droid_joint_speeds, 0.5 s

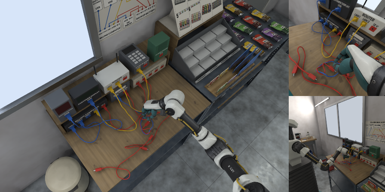R joints 27 35 93 54 -80 5, 552 -349 905, -4 34 -94, 99 10 0, 0, tips 16 38 122, 17 55 123, 6 43 73, -10 40 65, -21 39 59. Torso joints 332. Base. Camera 327 85 1967, 26 -44 -86, -82 -57 5

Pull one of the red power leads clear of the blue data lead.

[0.09, -0.14, -0.32, -0.03, 0.07, -0.32, 0.96, -0.001, -0.024, 0.009, -0.004, 0.024, 0.009, 0.000, 0.000, 0.004, 0.000, -0.001, 0.003, 0.000, 0.000, 0.005, 0.000, 0.000, 0.000, 0.000]
